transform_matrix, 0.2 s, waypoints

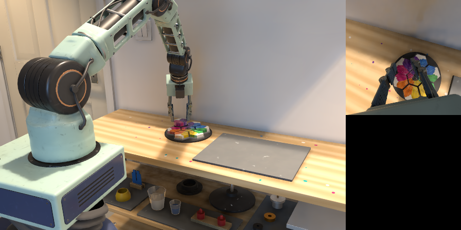R 729 45 60, 35 17 -92, 44 -90 0, 48. Camera -521 -522 531, 85 41 -32, 42 -91 -5
matrix: 0.827 0.440 0.350 0.729 0.404 -0.898 0.173 0.045 0.391 -0.001 -0.920 0.060; gripper: 0.048

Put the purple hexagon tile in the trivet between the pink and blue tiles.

matrix: 0.830 0.434 0.350 0.730 0.400 -0.901 0.169 0.045 0.389 0.000 -0.921 0.055; gripper: 0.040
